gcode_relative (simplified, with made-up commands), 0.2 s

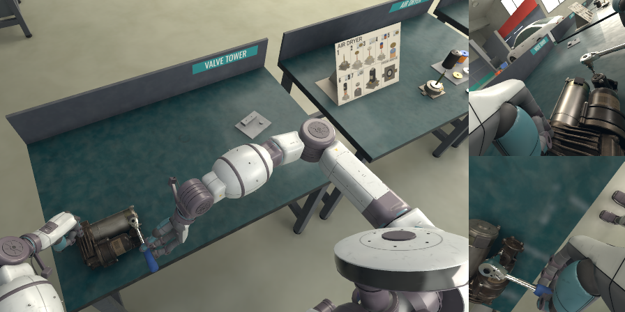R 624 371 132, 7 94 -33, -17 -31 -93, 13, tips 22 40 153, 34 71 154, 9 75 154. L 812 538 97, 12 -16 -98, -54 81 -20, 0, tips 30 -55 100, 25 -63 154, 8 -54 93. Base. Camera 209 401 1134, 45 -37 -81, -58 -81 5

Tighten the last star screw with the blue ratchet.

T1 G91 G1 X3.6 Y-25.6 Z0.3 A-0.1 B0.3 C14.0 S0.1
